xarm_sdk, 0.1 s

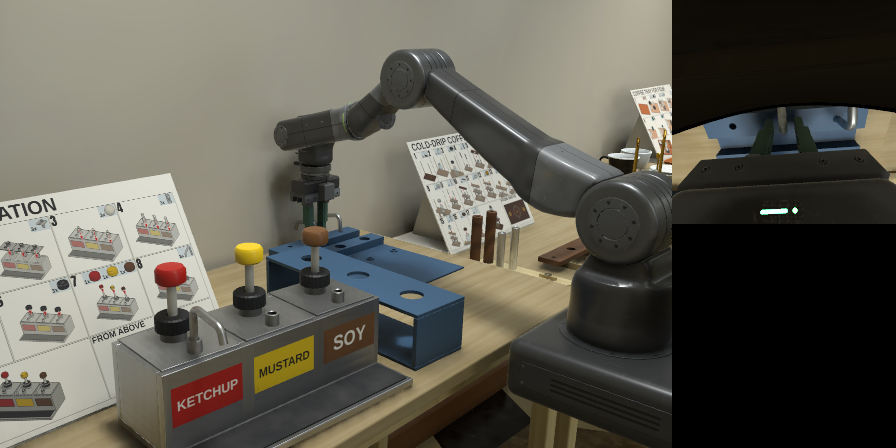R 794 -104 42, 0 0 -100, 0 -100 0, 29. Base. Camera -300 997 503, 66 -70 -28, -73 -69 1
arm.set_servo_cartesian([794.0, -104.0, 42.1, 180.0, 0.1, -0.2])
arm.set_gripper_position(223)
base.move(0.0, 0.0, 0.0)

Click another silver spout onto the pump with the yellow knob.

arm.set_servo_cartesian([793.9, -104.5, 42.3, 180.0, 0.1, -0.2])
arm.set_gripper_position(0)
